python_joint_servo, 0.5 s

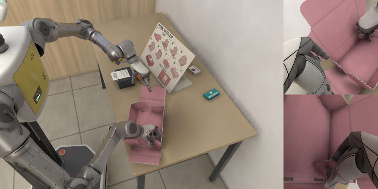R joints 28 25 -61 97 -1 -58 15, 612 -59 835, 37 -30 -88, 63 78 0, 0, tips 18 42 121, 20 56 122, 7 50 65, -11 47 60. L joints 23 59 -39 124 50 -53 27, 554 221 973, -2 -16 -99, -82 56 -8, 72, tips 9 9 133, 16 -111 134, 7 -47 80, -11 -43 72. Torso joints 839. Base. Camera 519 -635 1884, 3 66 -75, 100 -4 0
right.servo_j([0.485, 0.438, -1.057, 1.694, -0.015, -1.017, 0.265])
right.gripper.move(0.000)
right.move_thumb(0.018, 0.042, 0.121)
right.move_index(0.020, 0.056, 0.122)
right.move_middle(0.007, 0.050, 0.065)
right.move_ring(-0.011, 0.047, 0.060)
left.servo_j([0.396, 1.031, -0.687, 2.169, 0.867, -0.922, 0.463])
left.gripper.move(0.072)
left.move_thumb(0.009, 0.009, 0.133)
left.move_index(0.016, -0.111, 0.134)
left.move_middle(0.007, -0.047, 0.080)
left.move_ring(-0.011, -0.043, 0.072)
torso.move(0.839)
base.move(0.000, 0.000, 0.000)

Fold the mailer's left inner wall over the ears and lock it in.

right.servo_j([0.482, 0.435, -1.061, 1.665, -0.011, -0.989, 0.264])
right.move_thumb(0.022, 0.070, 0.107)
right.move_index(0.026, 0.032, 0.104)
right.move_middle(0.007, 0.049, 0.068)
left.servo_j([0.323, 1.045, -0.639, 2.149, 0.846, -0.859, 0.495])
left.gripper.move(0.074)
left.move_thumb(0.009, 0.010, 0.134)
left.move_index(0.016, -0.111, 0.135)
torso.move(0.838)
